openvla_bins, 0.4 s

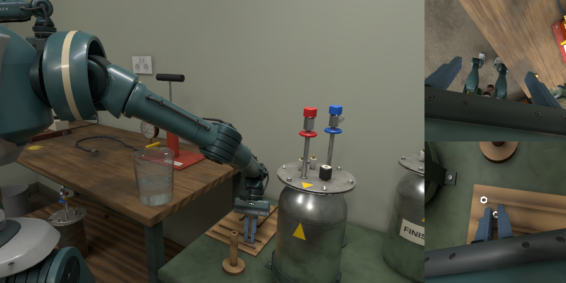R 118 305 883, -11 98 -16, -97 -7 25, 9. L -549 -229 956, 0 96 29, 99 -3 11, 110. Base. Camera 1231, 0 -96 -29

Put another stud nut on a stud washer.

129 114 123 128 123 127 0 128 128 128 128 128 128 255 128 128 128
